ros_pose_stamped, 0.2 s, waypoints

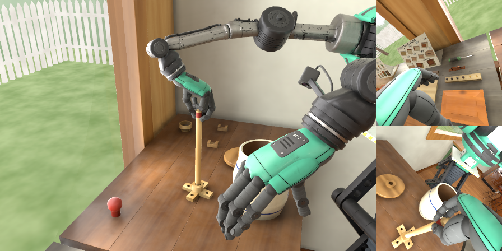R 529 -233 273, -1 -1 -100, -97 25 1, 4, tips 18 40 122, 21 57 124, 1 60 124, -9 40 61, -21 39 55. L 539 280 340, 0 0 -100, -100 0 0, 96, tips 15 12 123, 21 -106 124, 4 -106 125, -12 -107 122, -28 -104 102. Base. Camera 710 626 652, -16 -89 -42, -98 18 -1
right_pose: {position: {x: 0.5293, y: -0.2327, z: 0.2729}, orientation: {x: 0.614, y: -0.790, z: -0.001, w: 0.005}}
right_gripper: {position: 0.0041}
right_thumb: {thumb_x: 0.0180, thumb_y: 0.0396, thumb_z: 0.1223}
right_index: {index_x: 0.0215, index_y: 0.0574, index_z: 0.1238}
right_middle: {middle_x: 0.0012, middle_y: 0.0600, middle_z: 0.1242}
right_ring: {ring_x: -0.0095, ring_y: 0.0401, ring_z: 0.0610}
right_little: {little_x: -0.0210, little_y: 0.0393, little_z: 0.0553}
left_pose: {position: {x: 0.5389, y: 0.2798, z: 0.3396}, orientation: {x: 0.707, y: -0.707, z: 0.000, w: 0.001}}
left_gripper: {position: 0.0960}
left_thumb: {thumb_x: 0.0151, thumb_y: 0.0120, thumb_z: 0.1231}
left_index: {index_x: 0.0211, index_y: -0.1057, index_z: 0.1242}
left_middle: {middle_x: 0.0040, middle_y: -0.1062, middle_z: 0.1253}
left_ring: {ring_x: -0.0125, ring_y: -0.1069, ring_z: 0.1215}
left_little: {little_x: -0.0281, little_y: -0.1044, little_z: 0.1022}
base: {forward: 0.0000, left: 0.0000, turn_left: 0.000}

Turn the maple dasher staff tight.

right_pose: {position: {x: 0.5297, y: -0.2328, z: 0.2710}, orientation: {x: 0.590, y: -0.808, z: 0.002, w: 0.002}}
right_gripper: {position: 0.0000}
right_thumb: {thumb_x: 0.0164, thumb_y: 0.0575, thumb_z: 0.1145}
right_index: {index_x: 0.0217, index_y: 0.0488, index_z: 0.1204}
right_middle: {middle_x: 0.0057, middle_y: 0.0479, middle_z: 0.1185}
right_ring: {ring_x: -0.0095, ring_y: 0.0401, ring_z: 0.0590}
right_little: {little_x: -0.0209, little_y: 0.0403, little_z: 0.0533}
left_pose: {position: {x: 0.5390, y: 0.2797, z: 0.3395}, orientation: {x: 0.707, y: -0.707, z: 0.000, w: 0.000}}
base: {forward: 0.0001, left: 0.0002, turn_left: 0.000}
